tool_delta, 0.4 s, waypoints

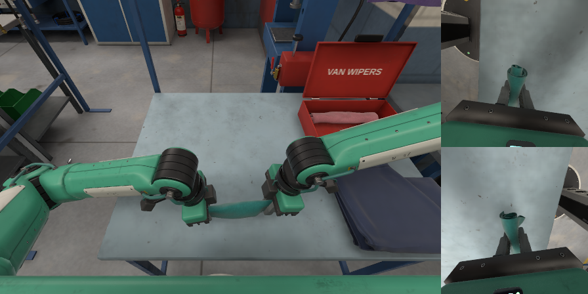R 125 519 225, -21 98 -2, 10 1 -99, 18. L -37 519 209, 21 98 3, -11 -1 99, 19. Base. Head 0 50. Camera 575, 0 77 64, 100 0 0

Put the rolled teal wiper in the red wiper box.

R500498494500500500497 L497503494500500501498 B500500500 E500500
